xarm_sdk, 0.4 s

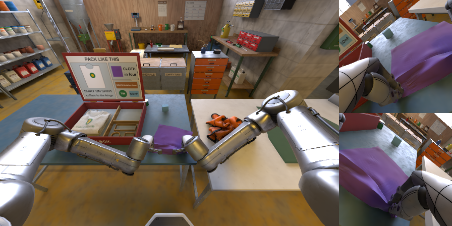R 497 -92 26, 0 0 -100, 100 0 0, 0, tips 17 43 135, 26 54 136, 7 53 135, -11 51 132. L 497 110 26, 0 0 -100, -100 0 0, 0, tips 18 -47 134, 26 -52 135, 8 -53 137, -12 -51 132. Base. Head 0 42. Camera 139 0 650, 74 0 -67, 0 -100 0
right.set_servo_cartesian([497.0, -91.6, 25.8, -179.8, -0.2, 89.8])
right.set_gripper_position(0)
right.move_thumb(17.3, 43.2, 134.8)
right.move_index(25.6, 53.8, 135.6)
right.move_middle(7.0, 53.3, 135.3)
right.move_ring(-11.3, 50.9, 131.5)
left.set_servo_cartesian([496.9, 110.2, 26.3, 179.9, 0.1, -90.1])
left.set_gripper_position(0)
left.move_thumb(18.0, -46.9, 133.9)
left.move_index(26.1, -52.3, 135.2)
left.move_middle(7.8, -53.4, 136.9)
left.move_ring(-11.5, -51.1, 131.7)
base.move(0.0, 0.0, 0.0)
head.move(-0.1, 42.0)

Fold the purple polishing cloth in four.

right.set_servo_cartesian([504.0, -91.4, 44.5, -179.8, -0.2, 89.9])
right.move_thumb(22.6, 82.8, 113.3)
right.move_index(18.6, 30.4, 124.0)
right.move_middle(5.5, 41.2, 128.2)
left.set_servo_cartesian([504.2, 111.3, 48.3, 179.9, 0.1, -90.1])
left.set_gripper_position(5)
left.move_thumb(22.7, -83.4, 113.4)
left.move_index(18.2, -30.6, 123.9)
left.move_middle(5.0, -39.1, 128.7)
base.move(0.0, 0.1, 0.0)
